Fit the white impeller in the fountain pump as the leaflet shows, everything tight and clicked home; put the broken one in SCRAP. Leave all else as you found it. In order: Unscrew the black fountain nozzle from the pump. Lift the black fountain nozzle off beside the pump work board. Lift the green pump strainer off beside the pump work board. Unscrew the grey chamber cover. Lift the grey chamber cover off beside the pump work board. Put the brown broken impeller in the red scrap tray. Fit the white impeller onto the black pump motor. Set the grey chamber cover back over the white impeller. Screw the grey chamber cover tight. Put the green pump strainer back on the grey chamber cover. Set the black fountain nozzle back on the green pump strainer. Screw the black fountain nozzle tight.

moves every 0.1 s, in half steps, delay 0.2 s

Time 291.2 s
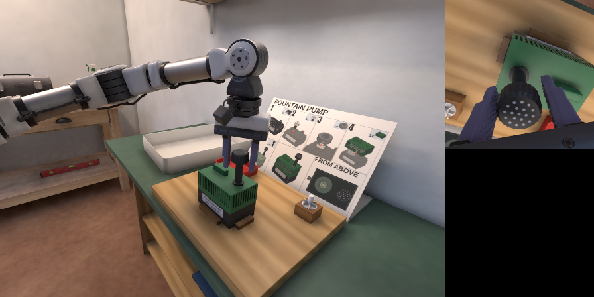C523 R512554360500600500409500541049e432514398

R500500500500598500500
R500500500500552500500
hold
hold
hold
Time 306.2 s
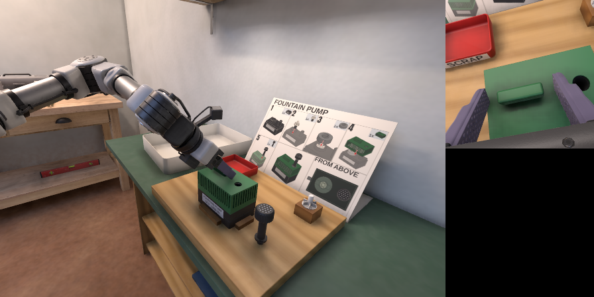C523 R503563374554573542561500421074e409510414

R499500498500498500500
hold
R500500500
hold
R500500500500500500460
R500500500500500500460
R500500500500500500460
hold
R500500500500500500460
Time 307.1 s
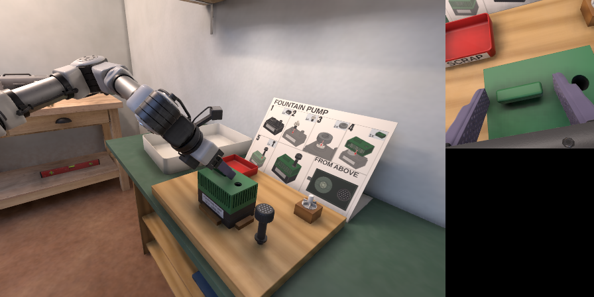C523 R503563374554573542562500422074e409510414

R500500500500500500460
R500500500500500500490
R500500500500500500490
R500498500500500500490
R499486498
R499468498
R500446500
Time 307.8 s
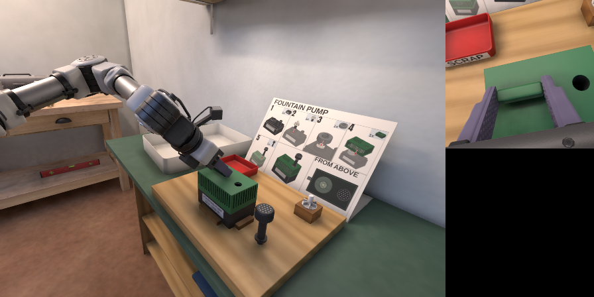C523 R503563374554573543562500422049e409510414

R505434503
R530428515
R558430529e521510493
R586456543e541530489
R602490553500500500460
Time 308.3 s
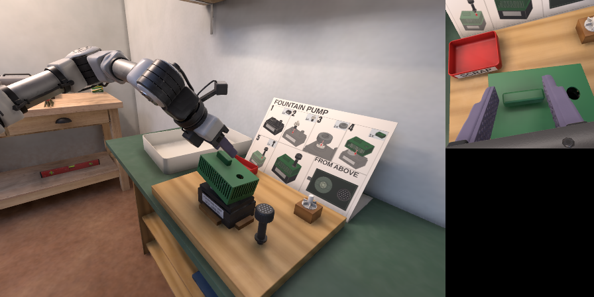C523 R507548376554573543562500422048e408504413

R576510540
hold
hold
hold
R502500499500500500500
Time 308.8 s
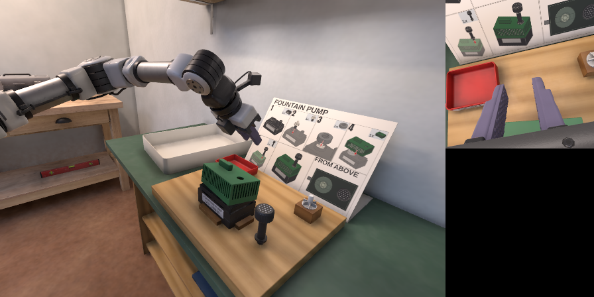C523 R523545384553573542562500422030e417510409

hold
R491500497499500503540
R470502491497502503540
R455502485493506504540
R450502483490508508540
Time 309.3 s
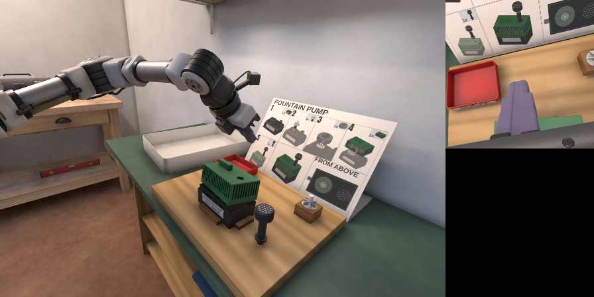C523 R522545384553574542562500421000e417510410

R443504479485512511540
R432508474482516514540
R435516475484514514533
R454532481489508510500
R475534489
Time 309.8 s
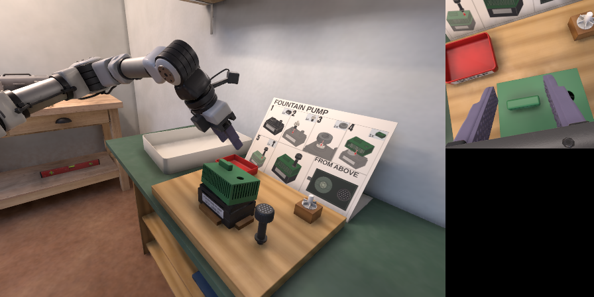C523 R507546378550582528554496416061e407511415

R492520496
hold
hold
hold
R508522504499500498500
R515542508501500496500
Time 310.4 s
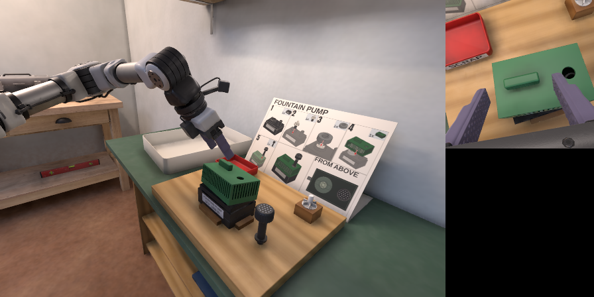C523 R502551376548584524552494415073e404514418

R520552508
R517544507
R510526505
R503510503
hold
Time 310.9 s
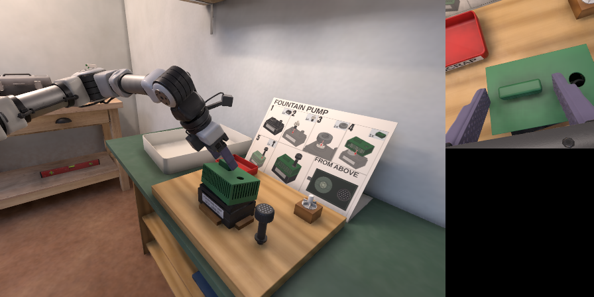C523 R506560378550583524552494415073e405519419

hold
R500500500500500500460
R502500499500500500460
R502500499500500500460
R502500499500500500460
R500500500500500500460
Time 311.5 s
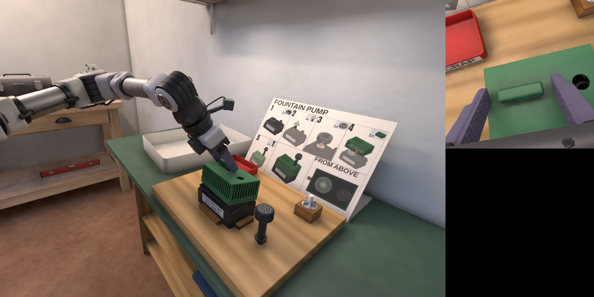C523 R506561378550583524552494415063e405519419

R500500500500500500490
R500492500500500500490
R500478500500500500490
R508458504
R520442508
R544444517501496497500
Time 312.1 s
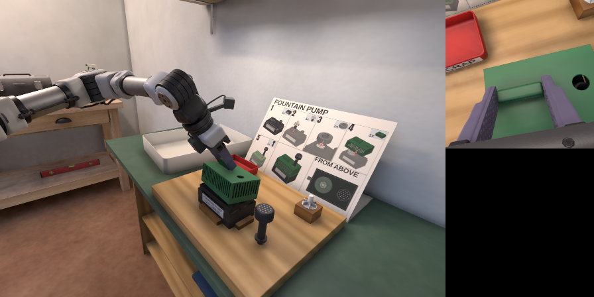C523 R506560378549583524552494415049e405518418

R572460527507494496500
R589484534512490492500
R587504534518488490500
R571530529517488488500
R549564520515490489500
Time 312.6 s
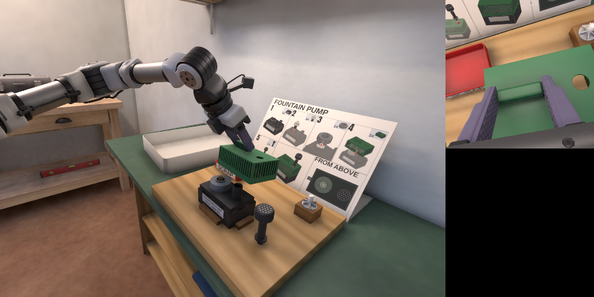C523 R520549383550581529555496417049e414513413

R527590512511492490500
R510596505
R502578499
R497554499
R498534501
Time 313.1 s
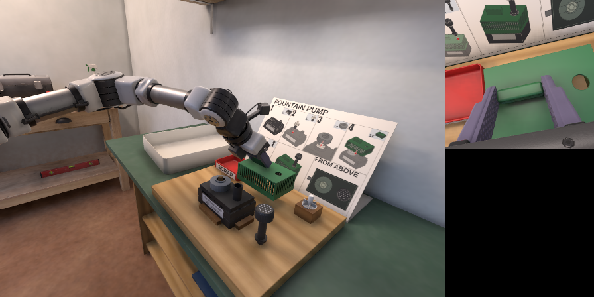C523 R531565388553573542562500422049e422520409

R500524500
R500516500
hold
hold
R500504500501500502519
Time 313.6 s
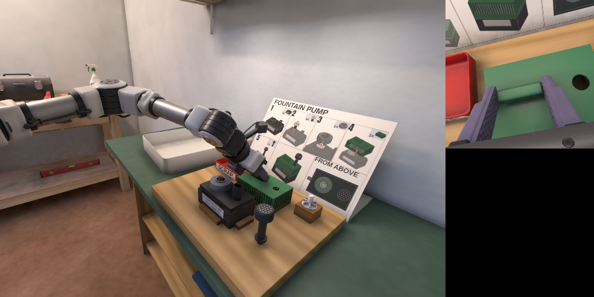C523 R531574388554573542562500421049e422525409

hold
hold
hold
hold
R500500500500500500500
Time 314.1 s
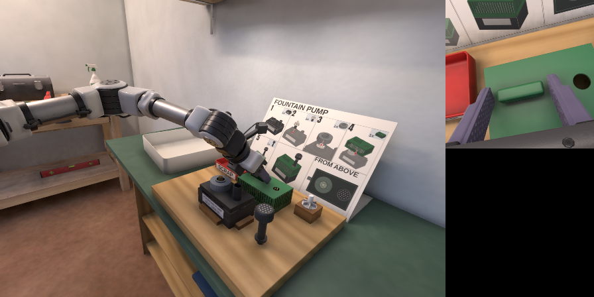C523 R531574388553573542562500421068e422525409

R495484497
R489456491
R480436485506516513500
R477438482519540532500
R476452485529564549500
R476466485531576557500
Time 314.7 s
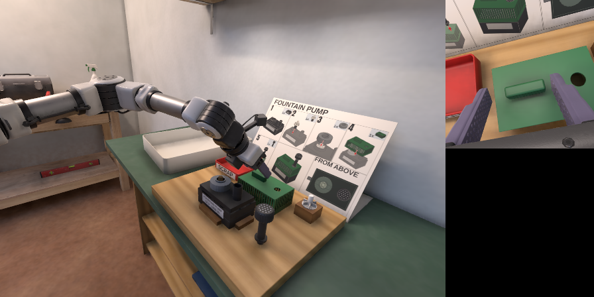C523 R529567386553574541559503419068e421521410

R474478485530584558500
R472486484525588557500
R470492485522592554500
R470496485521594550500
R468500487518596549500e500502500
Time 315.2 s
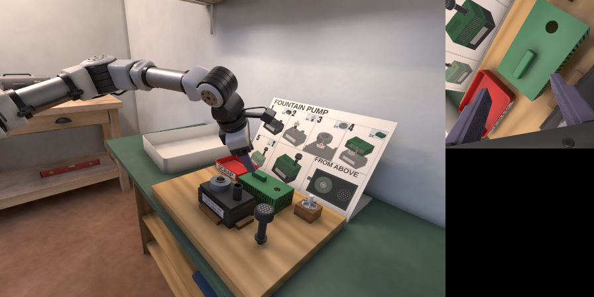C523 R522559382540587531488538408068e419509407

R468502485513598546500
R468502485510600543500
R466502486507602540500
R465502484502604537500
R463502483498604532500
